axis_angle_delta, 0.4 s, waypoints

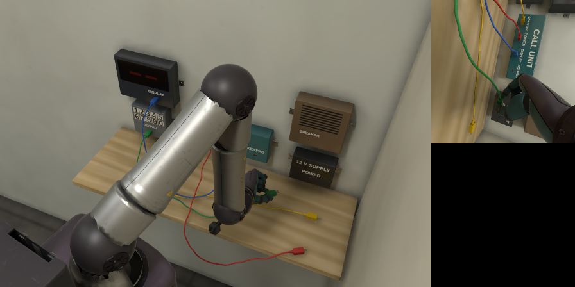R 537 -115 94, 64 -51 -58, 63 78 1, 5, tips 15 32 124, 16 59 125, 6 45 64, -10 42 56, -22 42 51. Base. Camera -195 -396 990, 63 39 -67, 53 -85 1

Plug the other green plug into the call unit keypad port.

position: 3.7 7.4 3.2; rotation: 0.02 -0.01 1.00 31.0; gripper: 0.0; thumb: 0.2 1.4 -0.4; index: 0.2 -1.3 -0.4; middle: 0.0 0.0 0.0; ring: 0.0 0.0 0.0; little: 0.0 0.0 0.0
base: 0.0 0.0 0.0
